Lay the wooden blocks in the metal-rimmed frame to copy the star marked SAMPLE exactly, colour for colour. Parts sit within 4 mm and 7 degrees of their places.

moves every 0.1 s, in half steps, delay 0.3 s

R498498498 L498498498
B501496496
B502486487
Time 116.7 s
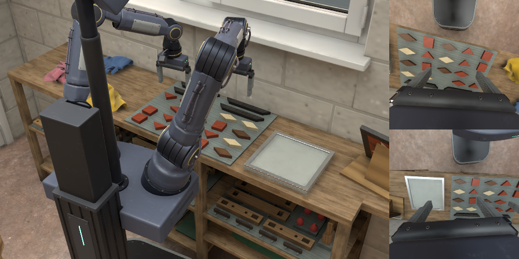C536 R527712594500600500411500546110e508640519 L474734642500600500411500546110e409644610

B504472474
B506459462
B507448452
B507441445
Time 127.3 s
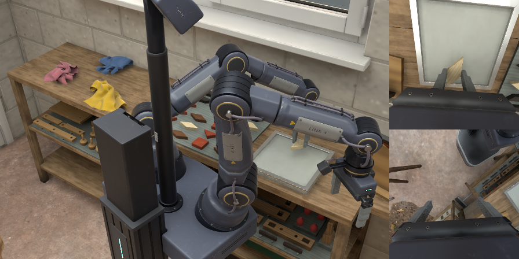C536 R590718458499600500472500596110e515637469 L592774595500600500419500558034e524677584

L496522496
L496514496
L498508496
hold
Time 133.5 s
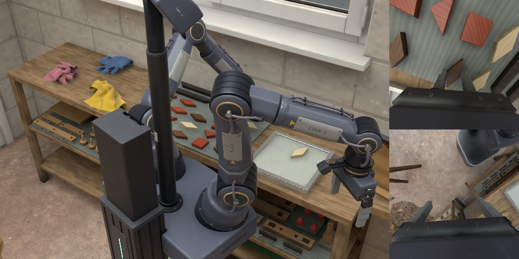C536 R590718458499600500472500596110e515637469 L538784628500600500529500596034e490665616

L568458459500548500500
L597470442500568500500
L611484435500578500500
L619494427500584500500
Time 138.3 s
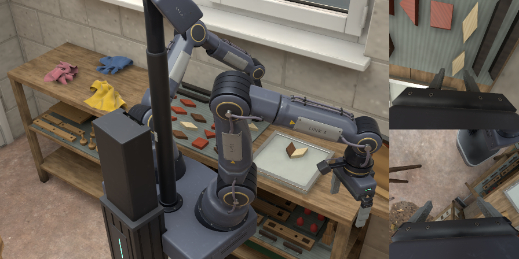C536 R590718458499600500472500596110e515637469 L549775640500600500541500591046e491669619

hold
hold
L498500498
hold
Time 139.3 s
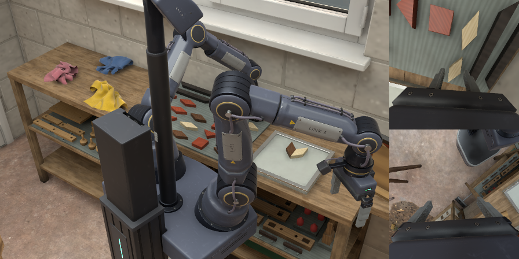C536 R590718458499600500472500596110e515637469 L548779642500600500537500593046e491671620

L500508500
hold
hold
L498498498500500500483
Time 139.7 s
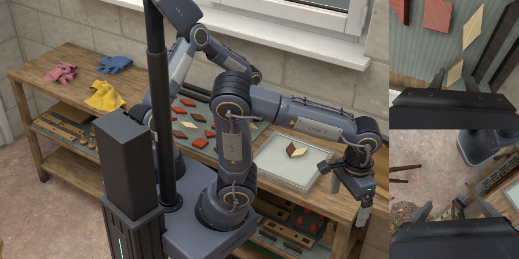C536 R590718458499600500472500596110e515637469 L548784642500600500537500593046e493674621

hold
hold
hold
hold
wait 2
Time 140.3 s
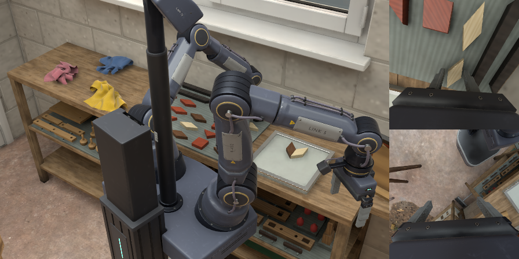C536 R590718458499600500472500596110e515637469 L548785642500600500537500593046e493674621

L498498500500500500493
hold
L498498500500500500504
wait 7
L500500498
hold
hold
hold
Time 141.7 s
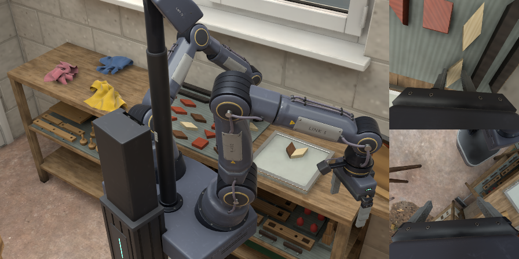C536 R590718458499600500472500596110e515637469 L548785642500600500537500593034e493674621

L498496500
L500490498
L502474494500502500500
L507462484500504500500
L522456461500506500500
L535458431500510500500
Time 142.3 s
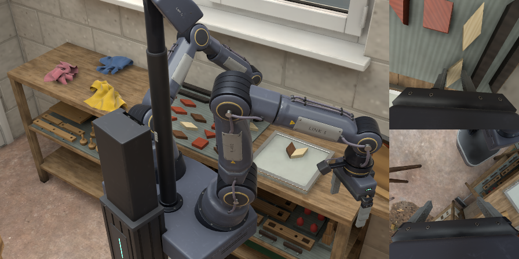C536 R590718458499600500472500596110e515637469 L548784642500600500537500593034e493674621

L552468404500514500500e528484465
L561482391500518500500
L565494383500518500500
L565500385500518500500
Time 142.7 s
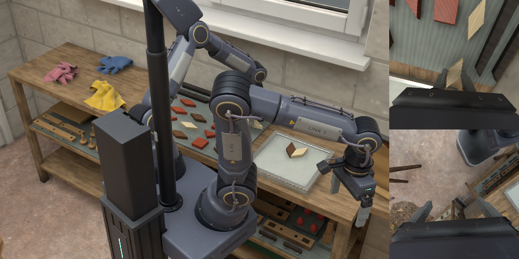C536 R590717458499600500472500596110e515637469 L553776634500600500541500591034e494669617

L557506396500516500500
L546508416500514500500
L526510447
L513510475498504498500
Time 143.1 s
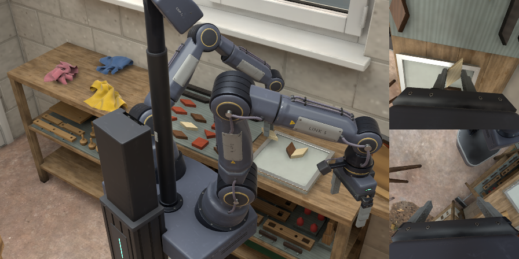C536 R590718458499600500472500596110e515637469 L566774611500600500552500585034e504669608

L502508492
hold
L498500500
hold
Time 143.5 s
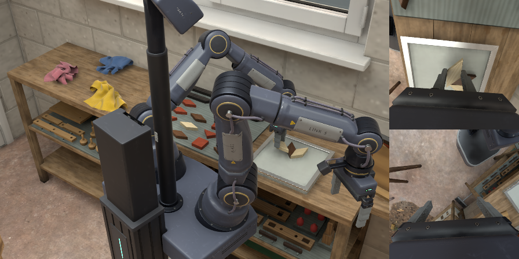C536 R590718458499600500472500596110e515637469 L573776598500600500558500581034e510671602

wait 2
L498506500
L500514500
L500520500
L500518500
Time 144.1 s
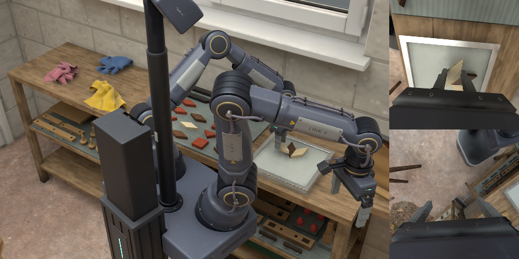C536 R590718458499600500472500596110e515637469 L574777598500600499558501581034e511672602

L500516500
L502512500
L502508500
L502504500
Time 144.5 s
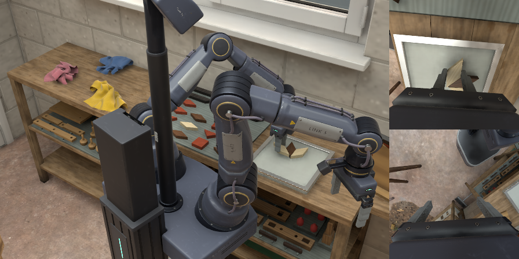C536 R590718458499600500472500596110e515637469 L574781598500600499558501581034e512674603

hold
L500500500502500500510
L500500500502500500506
hold
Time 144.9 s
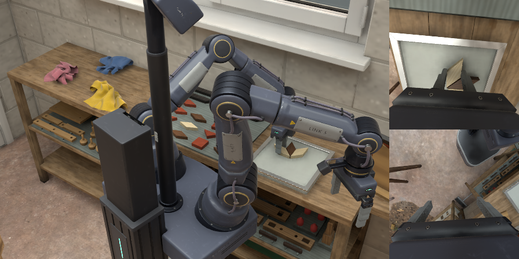C536 R590718458499600500472500596110e515637469 L575783598500600499558501581034e513675603

hold
hold
hold
hold
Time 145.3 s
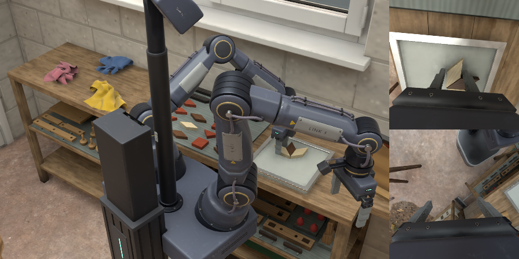C536 R590718458499600500472500596110e515637469 L575783598500600500558500581044e514676602

hold
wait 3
L498494500
L496490500
L492478500
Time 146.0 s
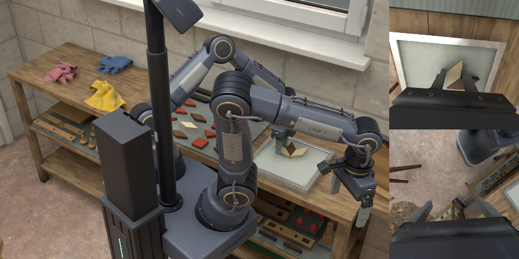C536 R590718458499600500472500596110e515637469 L575783598500600500558500581040e514676602

L482468499500498500506
L458460500500494500500
L430464501500490500500
L402474504500486500500
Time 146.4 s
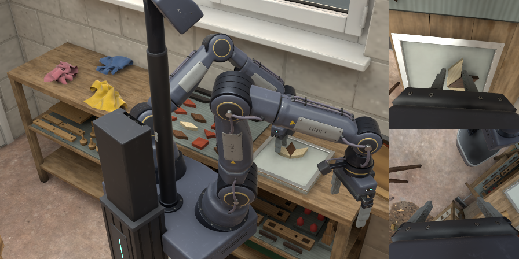C536 R590718458499600500472500596110e515637469 L574780598500600500558500581040e513674602

L386484505498484500500
L380492505498482500500
L376498505500480500500
L378500503500482500500
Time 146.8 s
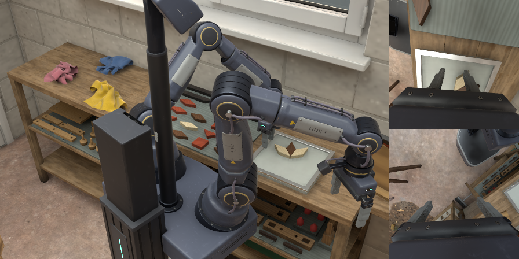C536 R590718458499600500472500596110e515637469 L559774598500600500552500586046e503664602

L382502503500482502500
L394508503500484502500
L414512500500488500500
L444512500500492500500
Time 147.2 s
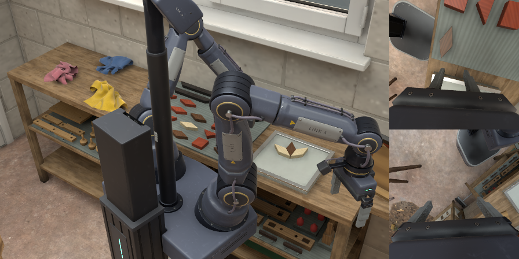C536 R590718458499600500472500596110e516637469 L533774599501600500540500592046e488653603

L472512499
L490510502
hold
L498500500
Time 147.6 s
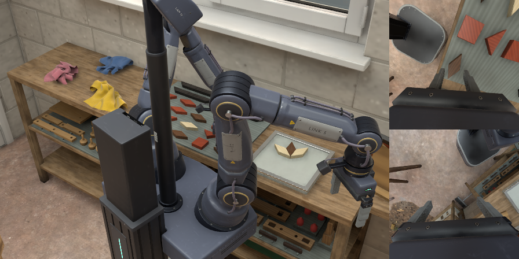C536 R590717458499600500472500596110e516637469 L518776599501600500532500595046e479649602

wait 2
L498510500
L498522500
L498530500
L500530500
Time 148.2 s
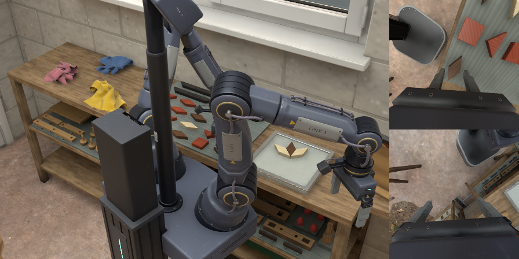C536 R590718458499600500472500596110e516637469 L518777600500600500532500595046e480650602

L500524498
L498514500
hold
L498500500
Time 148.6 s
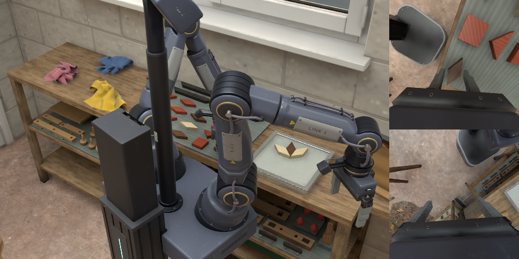C536 R590718458499600500472500596110e516637469 L518783600500600500532500595046e486653603

hold
L498500498500500500483
hold
hold
hold
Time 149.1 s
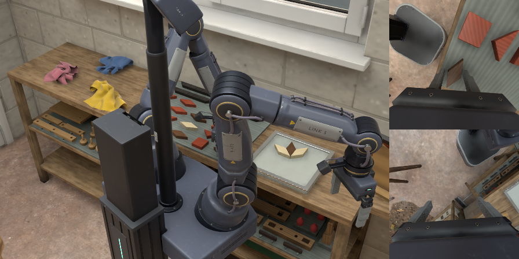C536 R590718458499600500472500596110e516637469 L518785600500600500532500595046e488654603

hold
hold
L500498500500500500493
L500498500500500500504
